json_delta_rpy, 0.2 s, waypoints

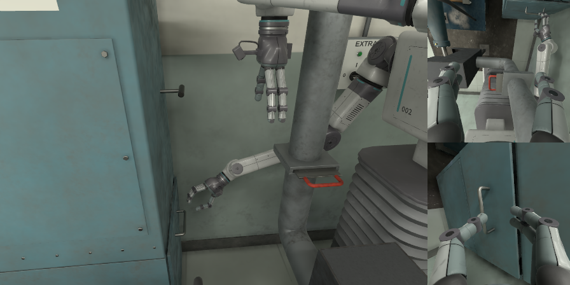R 719 -273 626, 79 28 -55, 58 -6 81, 39, tips 0 -28 145, 12 27 146, -12 27 146. L 531 4 1154, 0 0 -100, 0 -100 0, 126, tips 0 75 145, 12 -74 147, -12 -74 147. Camera 702 531 1331, -8 -89 -45, -100 9 -1

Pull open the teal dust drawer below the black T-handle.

{"right": {"position": {"x": -0.7, "y": -0.5, "z": -21.5}, "rotation": {"roll": 0.1, "pitch": 0.3, "yaw": 0.0}, "thumb": {"thumb_x": 0.0, "thumb_y": 0.0, "thumb_z": -0.2}, "index": {"index_x": 0.0, "index_y": 0.6, "index_z": -0.5}, "middle": {"middle_x": 0.0, "middle_y": 0.1, "middle_z": -0.2}}, "left": {"position": {"x": -0.2, "y": -0.2, "z": -21.2}}}
